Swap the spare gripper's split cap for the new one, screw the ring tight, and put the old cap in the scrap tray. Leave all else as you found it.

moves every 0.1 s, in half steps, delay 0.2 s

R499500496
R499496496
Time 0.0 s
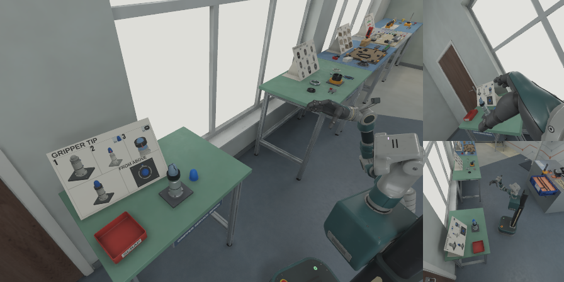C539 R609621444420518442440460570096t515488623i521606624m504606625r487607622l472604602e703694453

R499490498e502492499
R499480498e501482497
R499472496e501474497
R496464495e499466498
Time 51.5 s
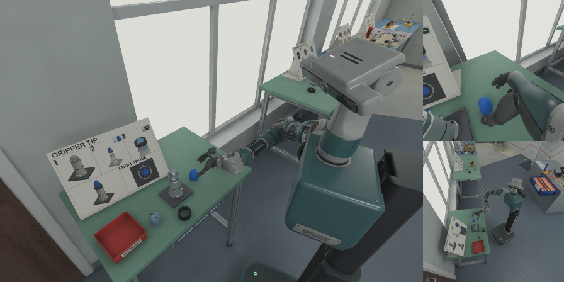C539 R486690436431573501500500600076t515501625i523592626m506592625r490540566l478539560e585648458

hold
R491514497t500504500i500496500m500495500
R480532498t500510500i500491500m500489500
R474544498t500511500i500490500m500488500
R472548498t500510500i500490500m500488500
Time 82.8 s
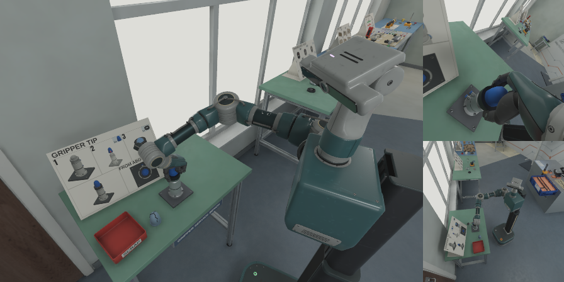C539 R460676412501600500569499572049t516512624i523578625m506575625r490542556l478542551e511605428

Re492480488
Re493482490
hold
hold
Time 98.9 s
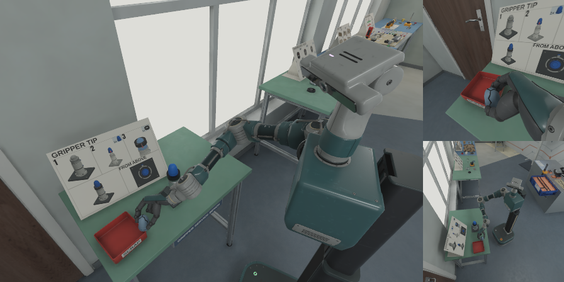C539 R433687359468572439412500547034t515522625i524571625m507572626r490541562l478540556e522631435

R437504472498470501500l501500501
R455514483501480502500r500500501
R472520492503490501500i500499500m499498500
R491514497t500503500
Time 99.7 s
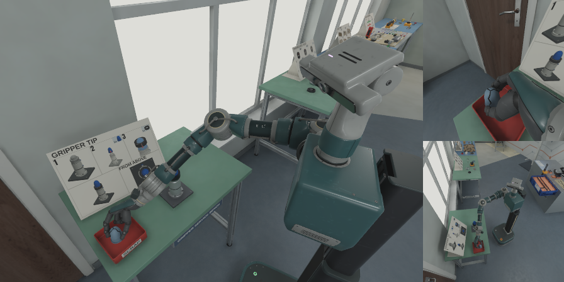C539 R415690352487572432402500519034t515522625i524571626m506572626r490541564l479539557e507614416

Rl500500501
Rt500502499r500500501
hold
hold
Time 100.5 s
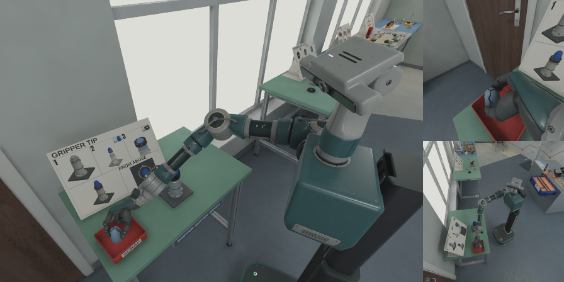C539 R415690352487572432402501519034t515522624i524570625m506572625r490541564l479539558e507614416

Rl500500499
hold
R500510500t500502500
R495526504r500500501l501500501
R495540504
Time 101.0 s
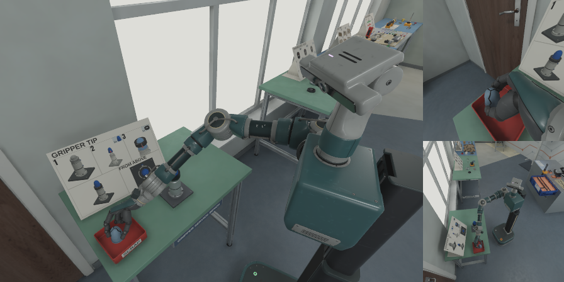C539 R415690352487572432402501519034t515522625i524570625m506572626r490541563l478539557e507614416

R500550500
R502546499
R504536499r500500501
R502520499e504526492
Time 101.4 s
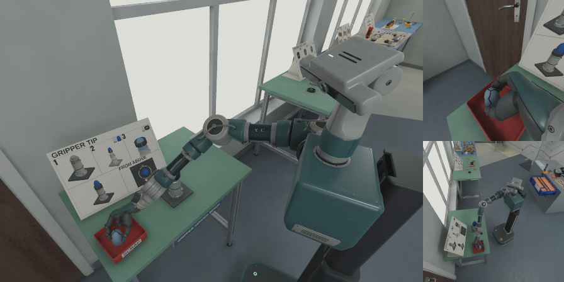C539 R414698352487572431402501519034t515522625i524570625m506572626r490541564l479539558e506619412

Rl500500501e504516499
hold
R504500499t500502499
hold
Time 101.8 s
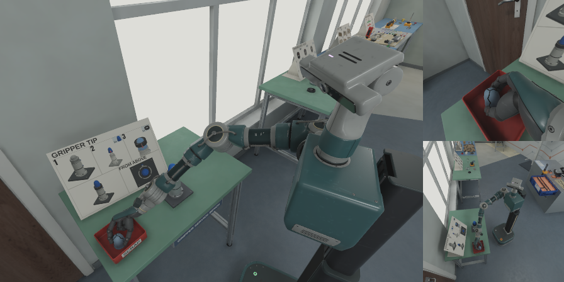C539 R414703352487572432402500519034t515522625i524570625m506572625r490541565l479539559e506624410

hold
Rt500501500m500499500
R502500499500498500500t500500501i500501500m500501500
Rt500499500
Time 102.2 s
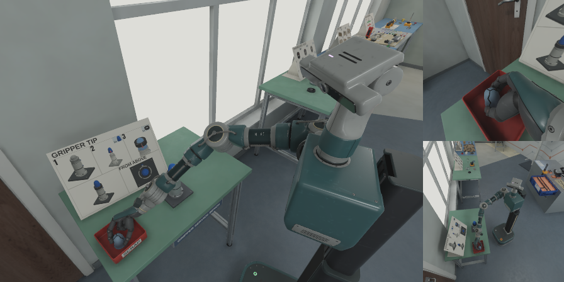C539 R414703352487572432402500519034t515522624i524570625m506572625r490541565l479539559e506624411

R501498497t500498500i500502500m500502500
R502484499t500497500i500503500m500503500
R505464503t500496500i500504500m500504500
R509444508501502502500t500492500i500509500m500509500
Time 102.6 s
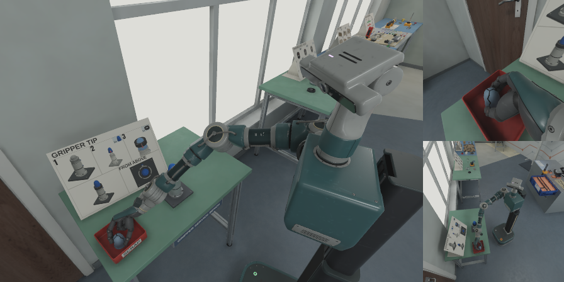C539 R414703352488572431402501518038t515520625i524572625m506574625r490541565l479539559e506623410

R512428511t500488500i500513500m500513500r500500501
R524420511500500500500t500485500i500516500m500516500
R540418506t500483500i500517500m500517500
R553420502t500485500i500515500m500514500
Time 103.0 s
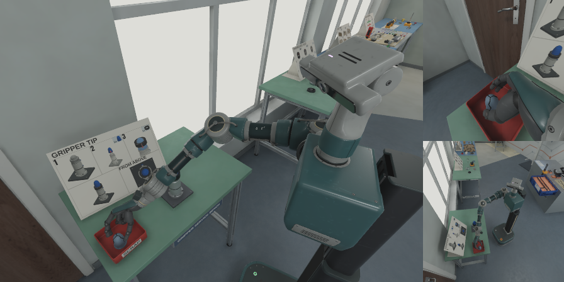C539 R415690355486572432402500519060t515509625i524584626m506586626r490541566l479539559e508612420

R561420500m500508499
R563422499
R561426500
R550440499
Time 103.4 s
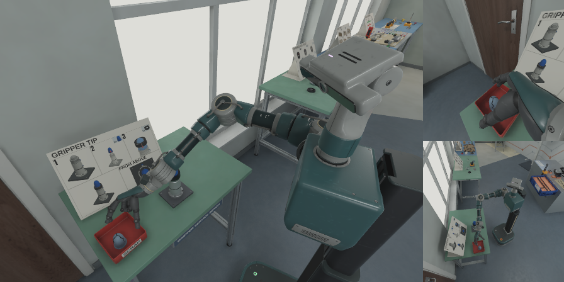C539 R426673356486572432402500520094t515493624i524602626m506602625r490541566l479539559e515602434

R537456499l500500501
R522476495
R510490497
hold
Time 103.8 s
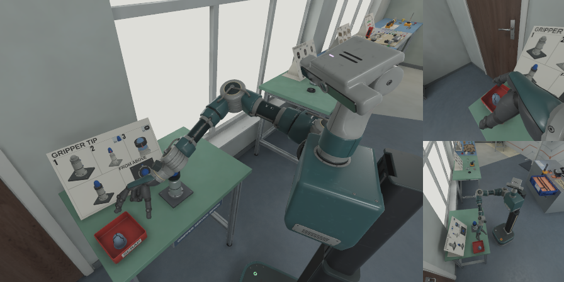C539 R436661357486572432402500519095t515492624i524602626m506602625r490541566l479539560e521595440

hold
hold
R501500496
hold
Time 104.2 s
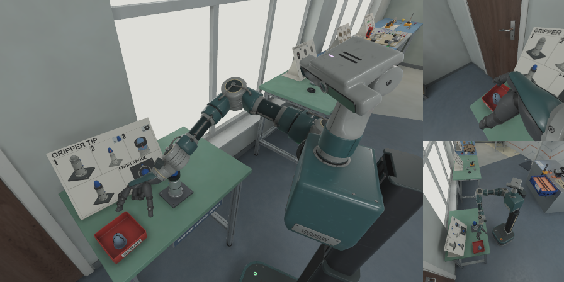C539 R436661357487572432402500519095t515492624i524602626m506602625r490541566l479539560e521595440

R498500494
hold
hold
R501500497
hold
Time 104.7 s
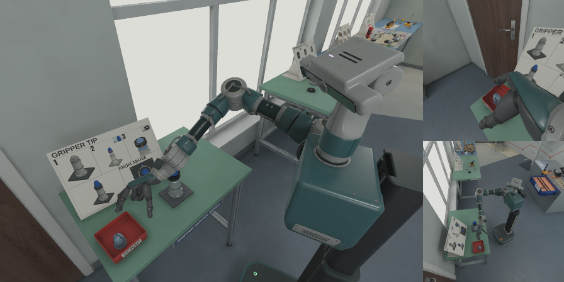C539 R436661356487572432402500519095t515492624i524602626m506602625r490541566l479539560e520595439

hold
hold
hold
hold
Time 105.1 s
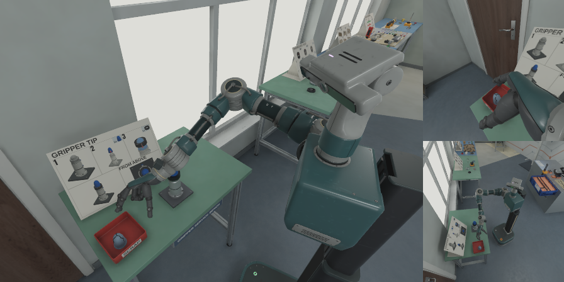C539 R436661356487572432402500519095t515492624i524602626m506602625r490541566l479539560e520595439

hold
hold
hold
hold
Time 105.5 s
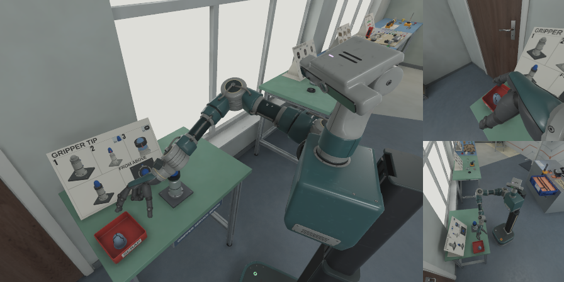C539 R436661356487572432402500519095t515492624i524602626m506602625r490541566l479539560e520595439

done
